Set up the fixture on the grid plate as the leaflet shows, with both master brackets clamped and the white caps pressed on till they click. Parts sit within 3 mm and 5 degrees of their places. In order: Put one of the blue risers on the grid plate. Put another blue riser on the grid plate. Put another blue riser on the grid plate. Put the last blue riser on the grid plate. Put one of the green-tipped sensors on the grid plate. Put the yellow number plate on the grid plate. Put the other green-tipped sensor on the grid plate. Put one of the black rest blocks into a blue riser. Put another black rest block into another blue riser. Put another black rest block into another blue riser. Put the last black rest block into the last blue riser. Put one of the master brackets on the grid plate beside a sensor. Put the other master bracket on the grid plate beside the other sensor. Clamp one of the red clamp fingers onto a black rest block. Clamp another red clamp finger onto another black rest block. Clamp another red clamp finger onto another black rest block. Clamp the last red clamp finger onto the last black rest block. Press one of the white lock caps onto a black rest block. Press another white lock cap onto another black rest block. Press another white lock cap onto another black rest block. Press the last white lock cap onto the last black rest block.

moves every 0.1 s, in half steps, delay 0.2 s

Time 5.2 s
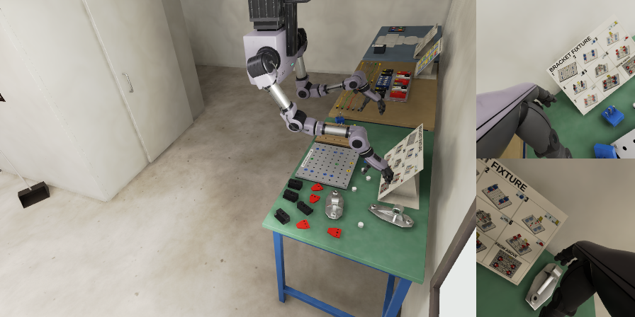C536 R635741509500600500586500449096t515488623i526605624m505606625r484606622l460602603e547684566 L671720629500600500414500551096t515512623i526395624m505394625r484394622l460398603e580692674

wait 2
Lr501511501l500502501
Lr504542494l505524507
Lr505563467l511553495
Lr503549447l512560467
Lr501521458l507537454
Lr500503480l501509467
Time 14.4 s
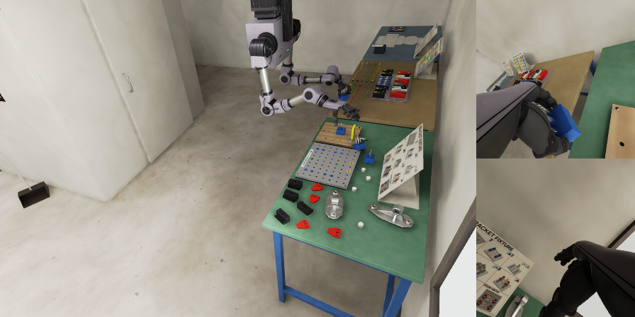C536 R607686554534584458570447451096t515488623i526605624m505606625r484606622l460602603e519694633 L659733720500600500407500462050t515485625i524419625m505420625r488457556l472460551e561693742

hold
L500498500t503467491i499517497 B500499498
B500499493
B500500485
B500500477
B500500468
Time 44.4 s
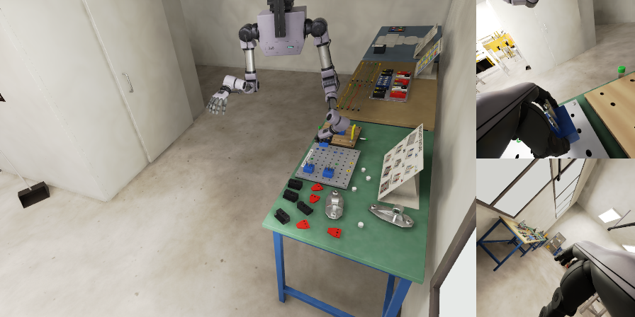C536 R443686619468584456471447420096t515488623i526605624m505606625r484606622l460602603e496694725 L604771636509597521590501456050t515486624i523421625m505421625r488457556l472460551e620691684

hold
hold
hold
L500510500501498504500
L500520498502498507500
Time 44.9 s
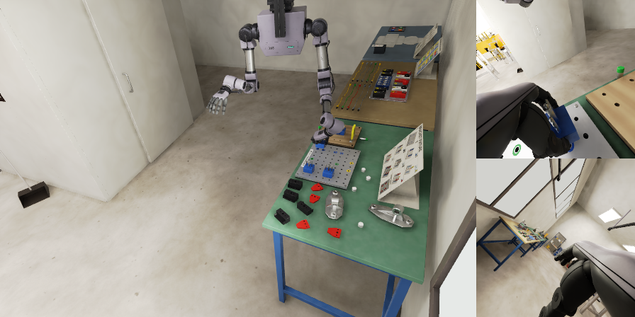C536 R443686619468584456471447420096t515488623i526605624m505606625r484606622l460602603e496694725 L600773637513597522586500449050t515486624i523421625m505421625r488457556l472460551e614691681

L500522498501498506500
L499518498
L500518500
L500518500
L498512500
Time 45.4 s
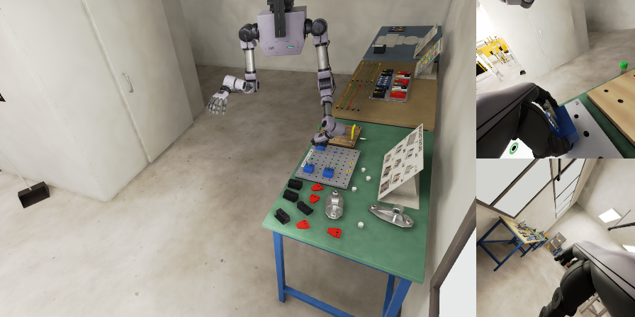C536 R443686619468584456471447420096t515488623i526605624m505606625r484606622l460602603e496694725 L600778636509597523587504451050t515486624i523421625m505421625r488457556l472460551e613690677

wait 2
Lt501475495i499512498m500512497
Lt500492499i500504499m500504499
L500502500t500501500i500499500m500499500
hold
Li500499500
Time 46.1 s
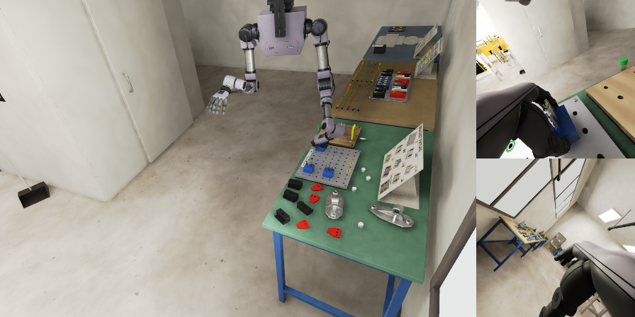C536 R443686619468584456471447420096t515488623i526605624m505606625r484606622l460602603e496694725 L600780636509597523587503451051t515486624i523420625m505420625r488457556l472460551e612690675

Lt500501500m500499500
Lt500502500i500497500m500497500
Lt500507500i501494500m500493500r500501503l500501502
Lt500508500i501491500m500491500r500503506l501502505
Lt500505500i501495500m500495500r500503507l501502506
Lr500502506l500502505
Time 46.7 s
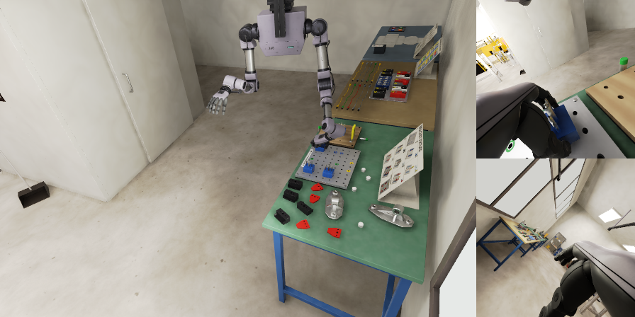C536 R443686619468584456471447420096t515488623i526605624m505606625r484606622l460602603e496694725 L599780636509597523587504451060t515491624i524416625m505416626r488457556l472460551e612690675

Lr500500504l500501504
Lt500499500r500500503
hold
hold
L500480500
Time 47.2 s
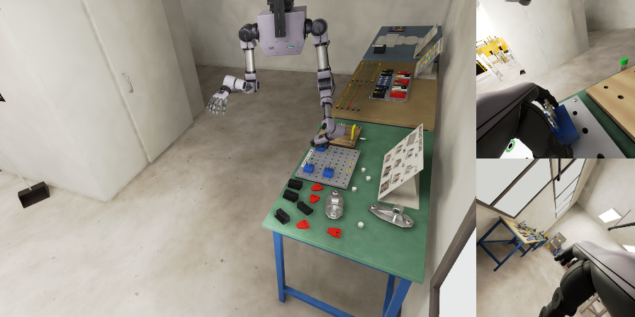C536 R443686619468584456471447420096t515488623i526605624m505606625r484606622l460602603e496694725 L600780636509597523587504451070t515496624i524411625m505411626r489460566l473463559e612689675

L500458500
L502436500
L505424505
L524424520498500501500
L545432542493500502500
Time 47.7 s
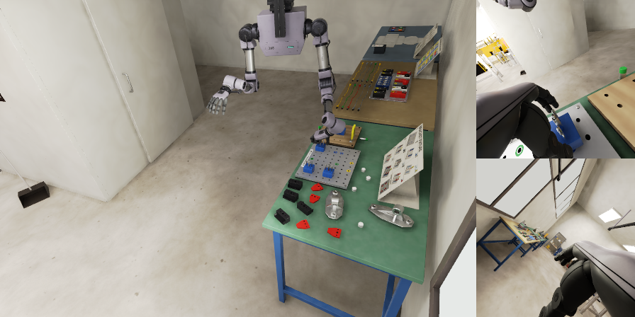C536 R443686619468584456471447420096t515488623i526605624m505606625r484606622l460602603e496694725 L599770636509597522587503450070t515495624i524411625m505411626r489460566l473463559e615691681

L567456562491500502500
L575476572491500504500
L580488575490500506500
L584494576490502506500
L582498576489502503500
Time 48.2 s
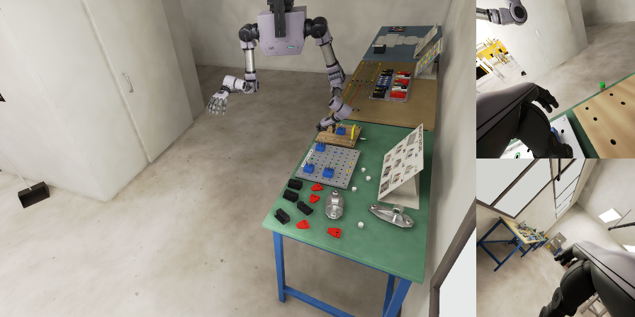C536 R443686619468584456471447420096t515488623i526605624m505606625r484606622l460602603e496694725 L614757649507599515587501450070t515495624i524411625m505411626r489460566l473463559e637688700

L582502576489500503500
L579506573490500506500
L577508571490500506500
L567514562491500504500
L555518553491500502500
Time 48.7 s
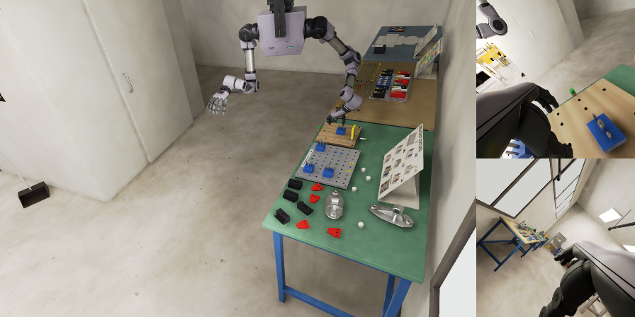C536 R443686619468584456471447420096t515488623i526605624m505606625r484606622l460602603e496694725 L635758669503600505586499449070t515495624i524411625m505411626r489460566l473463559e666668716

L538524536493502502500
L525526523496502501500
L512520511498500501500
hold
L500500500
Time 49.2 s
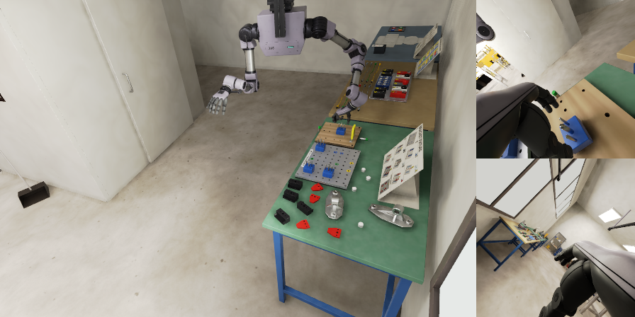C536 R443686619468584456471447420096t515488623i526605624m505606625r484606622l460602603e496694725 L646763679501600498586498449070t515495624i524411625m505411626r489460566l473463559e674657720

hold
hold
hold
L500526498
L501552496501502502500
L497558497503502503500
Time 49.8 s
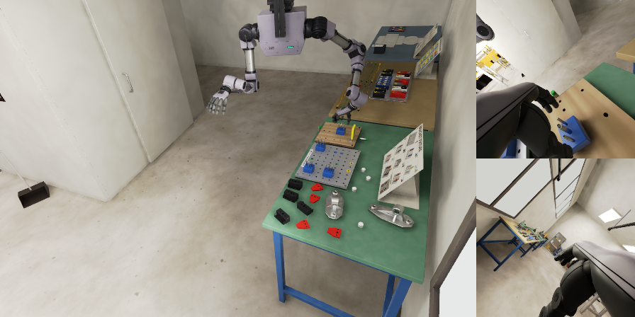C536 R443686619468584456471447420096t515488623i526605624m505606625r484606622l460602603e496694725 L647764679501600498586498449070t515495624i524411625m505411626r489460566l473463559e674658720

L499550498
L500546500
L500542500
L500526500
hold
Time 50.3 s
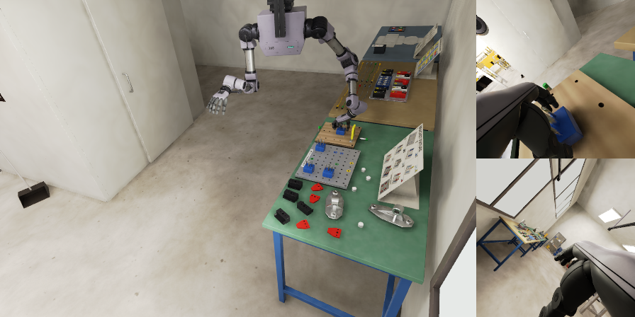C536 R443686619468584456471447420096t515488623i526605624m505606625r484606622l460602603e496694725 L646778679500600500586500448070t515495624i524411625m505411626r489460566l473463559e662671719

hold
hold
Lt500498500i500502500m500502500
Lt500495500i499505500m500505500
Lt500491500i499508500m500508500
Lt500489500i499510500m500510500
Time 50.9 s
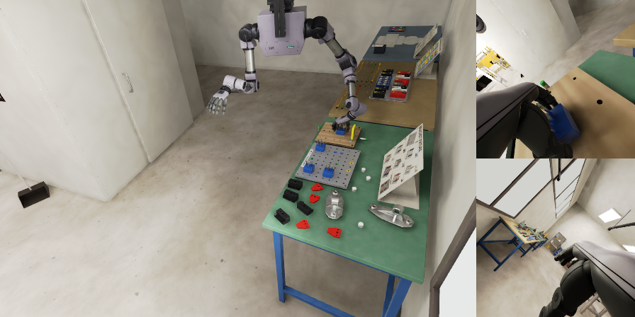C536 R443686619468584456471447420096t515488623i526605624m505606625r484606622l460602603e496694725 L646780679500600500586500448067t515494624i524412625m505412626r489460566l473463559e659674718

Lt500495500i499506500m500507500
Lt500491499i500504500m500504499r500500499
Lt501477496i499510499m500509497r500500497l500500498
Lt503463491i499517497m500516495
Lr500500497l500500497
Lt504462489i498520496m500520494r500500497
